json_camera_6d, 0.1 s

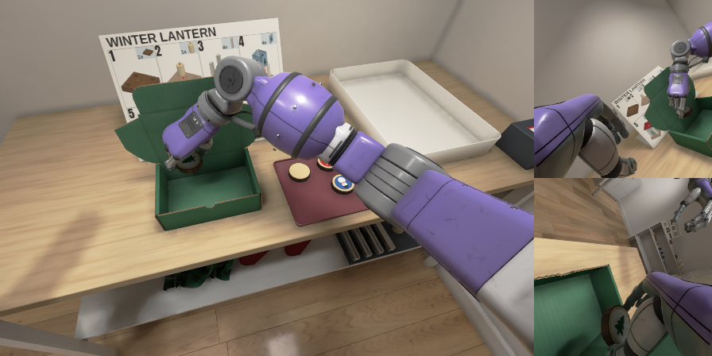R -170 -41 551, -28 29 92, -78 48 -39, 35, tips 15 13 124, 15 82 125, 6 43 70, -10 40 62. L -382 38 302, 9 16 98, -17 97 -15, 30, tips 15 -24 124, 21 -70 125, 4 -69 125, -12 -70 122. Base. Head -14 51. Camera 508, 0 -63 -78
{"right": {"position": [-0.170, -0.041, 0.551], "rotation": [0.553, 0.829, -0.088, -0.784, 0.481, -0.392], "gripper": 0.035, "thumb": [0.015, 0.013, 0.124], "index": [0.015, 0.082, 0.125], "middle": [0.006, 0.043, 0.070], "ring": [-0.010, 0.040, 0.062]}, "left": {"position": [-0.382, 0.038, 0.302], "rotation": [0.981, 0.151, -0.119, -0.168, 0.975, -0.146], "gripper": 0.030, "thumb": [0.015, -0.024, 0.124], "index": [0.021, -0.070, 0.125], "middle": [0.004, -0.069, 0.125], "ring": [-0.012, -0.070, 0.122]}, "base": [0.000, 0.000, 0.000], "head": [-0.243, 0.889]}

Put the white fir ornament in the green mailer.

{"right": {"position": [-0.119, -0.053, 0.549], "rotation": [0.500, 0.857, -0.122, -0.829, 0.433, -0.353], "gripper": 0.036, "thumb": [0.015, 0.012, 0.124], "index": [0.015, 0.083, 0.125], "middle": [0.006, 0.043, 0.068], "ring": [-0.010, 0.041, 0.060]}, "left": {"position": [-0.382, 0.038, 0.302], "rotation": [0.981, 0.152, -0.118, -0.168, 0.975, -0.147], "gripper": 0.030, "thumb": [0.015, -0.025, 0.124], "index": [0.021, -0.070, 0.125], "middle": [0.004, -0.069, 0.125], "ring": [-0.013, -0.070, 0.122]}, "base": [0.000, 0.000, 0.000], "head": [-0.243, 0.886]}
